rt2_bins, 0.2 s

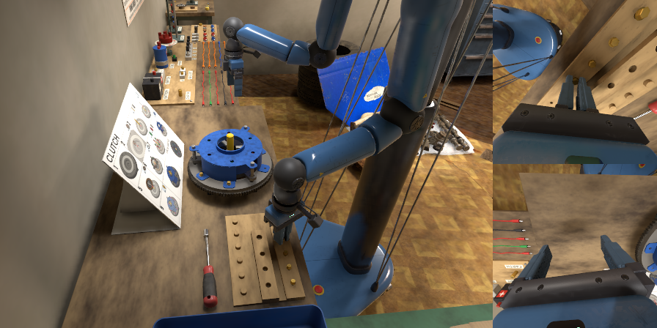R 395 -343 165, 0 0 -100, -20 98 0, 94. L 315 298 34, 0 -1 -100, 86 52 0, 12. Base. Camera 476 855 742, -9 -78 -63, -99 10 1

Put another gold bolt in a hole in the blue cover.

0 128 128 128 128 128 128 0 128 128 142 128 128 128 255 128 128 128
